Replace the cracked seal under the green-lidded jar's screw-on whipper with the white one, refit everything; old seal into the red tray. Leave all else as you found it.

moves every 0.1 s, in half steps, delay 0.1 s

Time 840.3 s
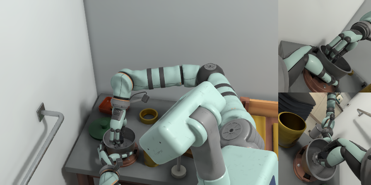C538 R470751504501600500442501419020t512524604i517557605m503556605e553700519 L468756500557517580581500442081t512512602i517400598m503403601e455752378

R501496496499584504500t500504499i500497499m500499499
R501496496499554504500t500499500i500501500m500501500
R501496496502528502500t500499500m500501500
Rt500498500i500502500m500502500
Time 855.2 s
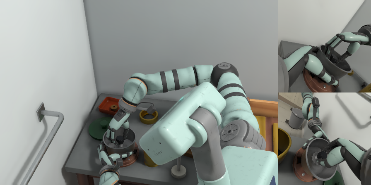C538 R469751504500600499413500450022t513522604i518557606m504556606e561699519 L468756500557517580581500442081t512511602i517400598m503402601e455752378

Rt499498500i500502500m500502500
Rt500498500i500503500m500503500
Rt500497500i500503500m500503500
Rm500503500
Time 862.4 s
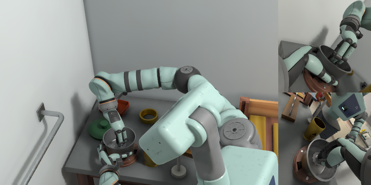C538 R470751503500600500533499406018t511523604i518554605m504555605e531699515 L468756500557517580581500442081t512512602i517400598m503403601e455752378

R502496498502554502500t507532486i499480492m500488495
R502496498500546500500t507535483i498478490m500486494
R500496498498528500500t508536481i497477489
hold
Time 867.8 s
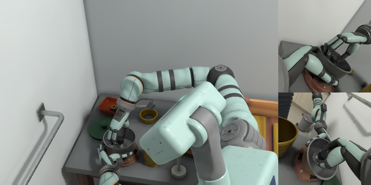C538 R470751504500600500439501421030t512518604i518561605m504561605e554703519 L468756500557517580582500442081t512512602i517400598m503403601e455752378

R501494496500432500500
R501496496500458500500t500504500i500496500m500495500
R503496496500482500500t500504500i500501500m500495500
Rt500499500m500495500
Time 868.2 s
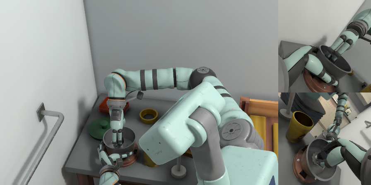C538 R469751503499600499489499401023t513521604i518557605m504556605e541702518 L468756500557517580582500442081t512512602i517400598m503403601e455752378

Rt500506499i500496499m500498499
Rt502521493i499486496m500494496
R500498498502514500500t502519494m500494497
R500498498502540500500t502521493i500488496m500493497
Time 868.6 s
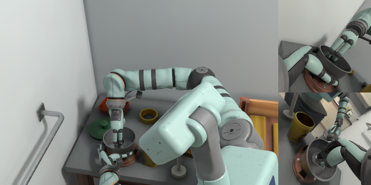C538 R470751503500600499488499401020t513523604i517556605m503555605e542702518 L468756500557517580582500442081t512512602i517400598m503403601e455752378

R502496498500556500500t503523491i500485495m501492497
R502496498500554500500t505527489i499483494m501490496
R500496498500538500500t508530487i498481493m501488495
R498496498500518500500t510533484i498480492m500485494
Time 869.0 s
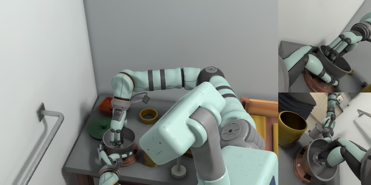C538 R470751503500600500457500410019t508524603i519554604m504556605e550703519 L468756500557517580581500442081t512512602i517400598m503403601e455752378

R498496500t512535482i498480491
Rt513535482
hold
R498496500500504502500
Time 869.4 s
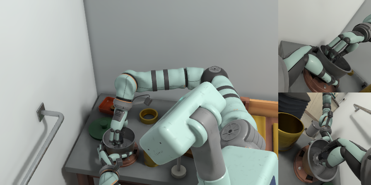C538 R470751503500600500450500413018t506524603i517554604m503556605e551703519 L468756500557517580581500442081t512511602i517400598m503402601e455752378

R498496500500512502500t515535482i500479491
R498496500502524500500
R498496502502536500500
R498496502502534500500t518536481
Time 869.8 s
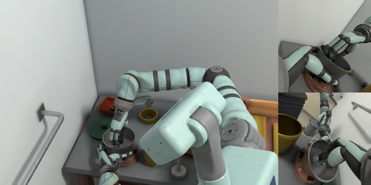C538 R470751503500600500443500418018t504524603i514554604m503556605e553703519 L468756500557517580581500442081t513511602i517400598m503402601e455752378

R497496504500520502500
R497498504t521536481i501481493
R497498504502504500500
Rt522536480
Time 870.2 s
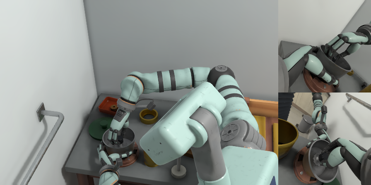C538 R470751503500600499432499427018t502524603i516553604m503556605e556703519 L468756500557517580581500442081t513511602i517399598m503402601e454751378

hold
Rt514520494i501490497m500492497
Rt499500500i500499500m500499500
Rt500499500i499501500m500501500
Rt500499500i498502500m500501500
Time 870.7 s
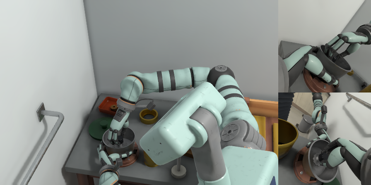C538 R470751503500600499432500427020t501523603i517553604m503557605e556703519 L468756500557517580581500442081t513511602i517399598m503402601e455751378

Rt502498500i499503500m500502500 Lt498497501i501503501
Rt502498500i499503500m500502500
Rt502497500i499504500m500503500
Rt500498500i499504500
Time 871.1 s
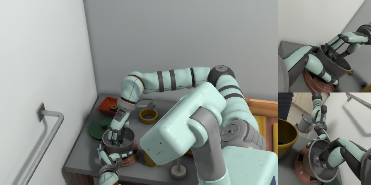C538 R470751503500600500431500427024t502521603i516555604m503560605e557703519 L468756500557517580581500442081t513511603i518400597m503402601e455751378

R498490502t504493501i499511501m500506500
R498478500t507493501i500513501
R500460498500502500500t508495501i501510501m500503500
R500440498500504500500t506498501i502502500
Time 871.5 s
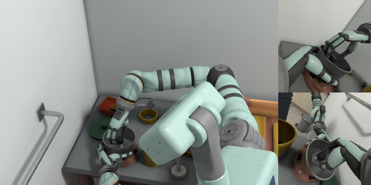C538 R469749504500600500431500428037t506515604i516565605m503565605e556702519 L468756500557517580581500442081t512512602i518400598m503403601e455752378

R495436509500504500500i502497500
R486448526500504500500
R478476544500504500500t501500500
R468510560502506500500i500499500
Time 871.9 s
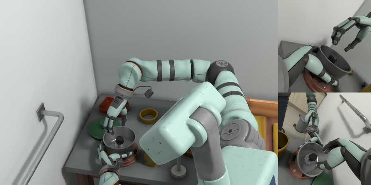C538 R467737508500600500428500430040t512513605i518566605m503565605e554698519 L468756500557517580581500442081t511512602i518400598m503403601e455752378

R462532572502506500500 Lt501496501
R462542576502504500500
R462542572502504500500
R465540568502506500500
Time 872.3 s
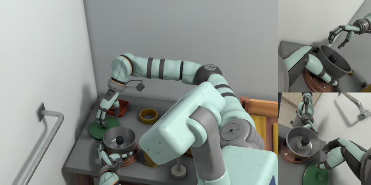C538 R459745524500600499426500433040t512513604i518566605m503565605e541702518 L468756500557517580581500442081t512512602i518400598m503403601e455752378

R471530553
R481520534
R492510517
R497502504502502500500 Lt502496502m500502501
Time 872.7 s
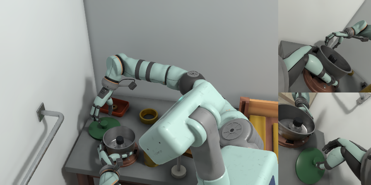C538 R453751535500600499425500434040t512513604i518566605m503565605e531705514 L468756500557517580582500442081t512512602i518401598m503403601e455752378

hold
hold
R503496496
R502504498
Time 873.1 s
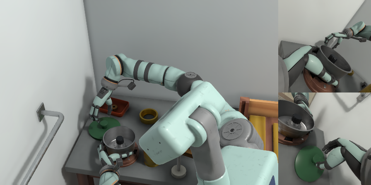C538 R453752535500600500424500435040t512513604i518566605m503565605e531705514 L468756500557517580581500442081t512512602i518401598m503403601e455752378

R500516502
R498528502
R498536498
R500534498t501505500i500495500m500495500
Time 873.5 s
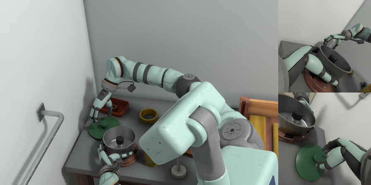C538 R453756536500600500424500435040t512513604i518566605m503565605e529707514 L468756500557517580581500442081t512512602i518401598m503403601e455752378

R503526496
R503516496t500505500i500495500m500495500
Rt500504500i500495500m500495500
Rt500504500i500495500m500495500
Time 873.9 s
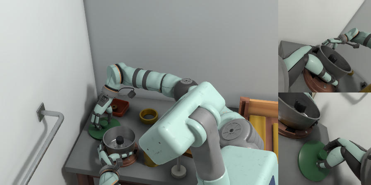C538 R452763536500600500424500435030t513518604i518560605m503560605e528710513 L468756500557517580581500442081t512512602i518401598m503403601e455752378

Rt500504500i500495500m500495500
Rt500504500i500495500m500494500
Rt500504500i500495500m500494500
Rt500505500i500499500m500494500
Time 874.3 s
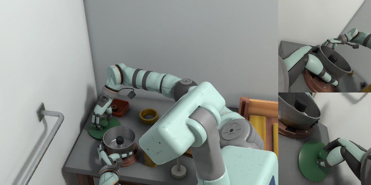C538 R452763536500600500424500435021t513522605i518555605m503554606e528710513 L468756500557517580581500442081t512512602i518401598m503403601e455752378

Rt500499500m500494500
Rm500494500
Rt500503499i500497499m500499499
Rt501510498i500494499m500499499
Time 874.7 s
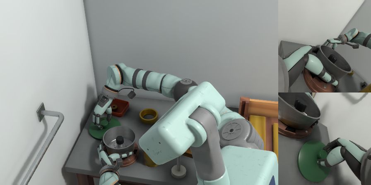C538 R452762536500600500424500435017t513521605i518554605m503547606e528710513 L468756500557517580581500442081t512512602i518401598m503403601e455752378

Rt501514497i499493498m500499498 Lt503495501i499502501
hold
R503494494t500510498i499493498m501497499
Ri500492498
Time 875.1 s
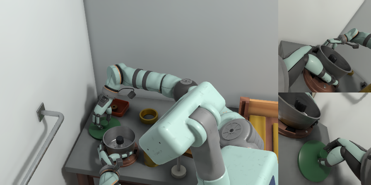C538 R452762536500600500424500435014t513525604i517554605m503548605e528710513 L468756500557517580581500442081t513511602i517400598m503403601e455752378

hold
hold
R503482496
R503464496 Lt501496501i501502501
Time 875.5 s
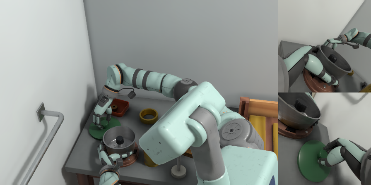C538 R452761536500600500424500435014t512525605i518554606m504548605e529710513 L468756500557517580581500442081t513512602i517400598m503403601e455752378

R503436494
R503412494
R506398489t502511497i499491497m500497498
R511398477t502512496m500496498
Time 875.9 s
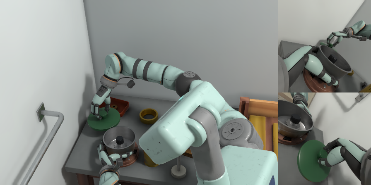C538 R453747536500600500424500435014t512525605i518554606m504548605e530704514 L468756500557517580581500442081t513512602i518401598m503403601e455752378

R524418455t502514496i499490497
R537446430t502513496
R545480415i499489497
R548506407
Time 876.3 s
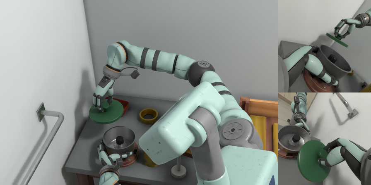C538 R460733523500600501424501435013t513525604i518554605m504548605e545696518 L468756500557517580581500442081t513512602i518400598m503403601e455752378

R549518405
R546518413
R533514436
R519508460
